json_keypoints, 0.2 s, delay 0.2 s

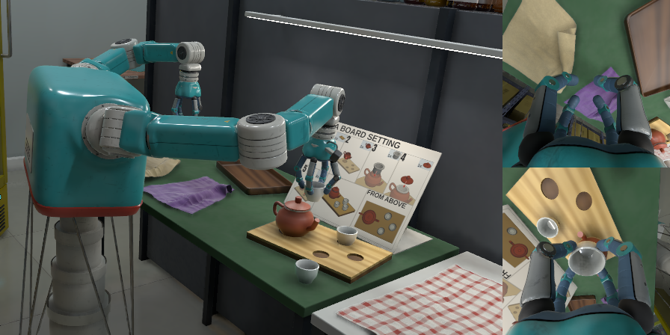R 508 -338 166, 0 1 -100, -61 79 1, 46, tips 0 -28 124, 29 0 123, 0 32 123, -30 0 123. L 378 279 183, -1 0 -100, 96 28 -1, 34, tips 0 24 123, 24 0 123, 0 -24 123, -24 0 123. Base. Camera -219 -1496 628, 41 86 -30, 91 -40 9
{"right": {"points": [507.5, -339.2, 285.8, 527.8, -364.3, 165.6, 487.4, -312.4, 166.0], "thumb": [0.0, -27.6, 123.5], "index": [28.8, 0.0, 123.1], "middle": [0.0, 31.6, 123.4], "ring": [-29.6, 0.0, 123.0]}, "left": {"points": [378.4, 279.4, 303.1, 403.6, 286.8, 182.9, 351.6, 271.4, 183.3], "thumb": [0.0, 23.5, 122.8], "index": [24.0, 0.0, 123.2], "middle": [0.0, -24.1, 123.2], "ring": [-24.2, 0.0, 123.2]}, "base": [0.0, 0.0, 0.000]}

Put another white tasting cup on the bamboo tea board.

{"right": {"points": [508.7, -397.3, 238.6, 524.9, -417.8, 118.8, 493.7, -377.8, 118.4], "thumb": [0.0, -16.6, 119.9], "index": [15.8, 0.0, 119.2], "middle": [0.0, 16.3, 118.6], "ring": [-15.4, 0.0, 118.4]}, "left": {"points": [378.5, 279.4, 303.1, 403.6, 286.8, 182.9, 351.7, 271.4, 183.3], "index": [23.8, 0.0, 123.2], "middle": [0.0, -24.2, 123.2], "ring": [-24.5, 0.0, 123.2]}}
